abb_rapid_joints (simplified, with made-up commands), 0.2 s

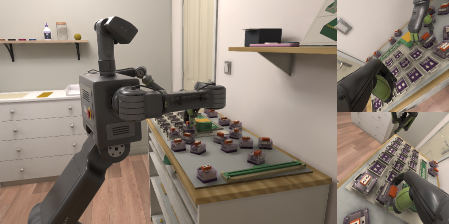R joints 89 6 -93 73 101 -58 -10, 474 121 929, -13 -9 -99, 23 97 -12, 53, tips 15 13 124, 23 81 125, 7 81 126, -10 43 56, -22 42 51. L joints 88 88 -79 119 87 -62 12, 422 357 1000, 0 0 -100, -94 35 0, 0, tips 21 -44 81, 17 -48 125, 6 -44 74, -10 -40 66, -23 -39 60. Torso joints 394. Base. Camera -258 -1013 1339, 46 85 -24, 88 -48 -1
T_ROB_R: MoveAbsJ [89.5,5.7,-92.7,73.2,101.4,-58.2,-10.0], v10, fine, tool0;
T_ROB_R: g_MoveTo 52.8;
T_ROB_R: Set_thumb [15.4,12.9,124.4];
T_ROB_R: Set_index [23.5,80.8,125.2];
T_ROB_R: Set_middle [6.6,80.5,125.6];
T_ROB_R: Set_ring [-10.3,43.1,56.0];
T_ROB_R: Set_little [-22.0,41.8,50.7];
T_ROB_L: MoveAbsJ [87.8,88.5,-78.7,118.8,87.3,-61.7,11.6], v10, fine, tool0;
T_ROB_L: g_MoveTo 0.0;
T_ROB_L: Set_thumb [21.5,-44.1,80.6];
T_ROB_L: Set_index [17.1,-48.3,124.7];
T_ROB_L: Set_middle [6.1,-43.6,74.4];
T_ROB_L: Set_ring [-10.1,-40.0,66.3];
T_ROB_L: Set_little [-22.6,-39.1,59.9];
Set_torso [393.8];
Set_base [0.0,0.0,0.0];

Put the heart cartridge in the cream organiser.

T_ROB_R: MoveAbsJ [88.8,5.9,-92.9,73.2,101.0,-57.7,-10.2], v40, fine, tool0;
T_ROB_R: g_MoveTo 37.9;
T_ROB_R: Set_thumb [16.4,33.0,121.4];
T_ROB_R: Set_index [22.6,70.9,124.2];
T_ROB_R: Set_middle [6.4,69.5,123.5];
T_ROB_R: Set_ring [-10.4,43.4,55.9];
T_ROB_R: Set_little [-21.5,41.5,50.9];
T_ROB_L: Set_thumb [21.9,-44.7,80.5];
T_ROB_L: Set_index [17.0,-48.0,124.9];
T_ROB_L: Set_middle [6.1,-43.6,74.3];
T_ROB_L: Set_ring [-9.9,-40.7,66.7];
T_ROB_L: Set_little [-22.6,-39.2,59.9];
Set_base [-0.2,0.0,0.0];
